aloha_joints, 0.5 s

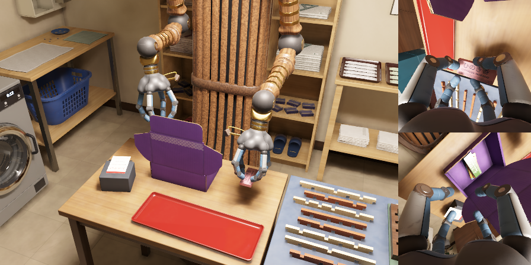R joints -6 -27 -3 126 11 -83 -2, 391 -131 241, 23 24 -94, 95 13 27, 75, tips 0 -47 179, 47 0 179, 0 47 179, -47 0 179. L joints -21 -21 20 105 7 -62 50, 490 287 133, 39 -2 -92, -61 -75 -25, 48, tips 0 40 178, 29 0 174, 0 -28 173, -38 -4 178. Torso joints 724. Base. Camera 1562 538 1026, -78 -32 -54, -38 92 0
[-0.369, -0.365, 0.350, 1.828, 0.127, -1.077, 0.880, 0.25, 0.000, 0.040, 0.178, 0.029, 0.000, 0.174, 0.000, -0.028, 0.173, -0.038, -0.004, 0.178, -0.098, -0.472, -0.046, 2.198, 0.184, -1.457, -0.027, 0.38, 0.000, -0.047, 0.179, 0.047, 0.000, 0.179, 0.000, 0.047, 0.179, -0.047, 0.000, 0.179, 0.724, 0.000, 0.000, 0.000]

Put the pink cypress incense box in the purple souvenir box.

[-0.347, -0.502, 0.106, 1.956, -0.026, -1.063, 1.098, 0.17, 0.000, 0.032, 0.175, 0.029, 0.000, 0.174, 0.000, -0.028, 0.173, -0.028, 0.008, 0.173, -0.149, -0.314, 0.158, 2.102, 0.378, -1.578, -0.498, 0.38, 0.000, -0.047, 0.179, 0.047, 0.000, 0.179, 0.000, 0.046, 0.179, -0.047, 0.001, 0.179, 0.725, 0.000, 0.000, 0.000]
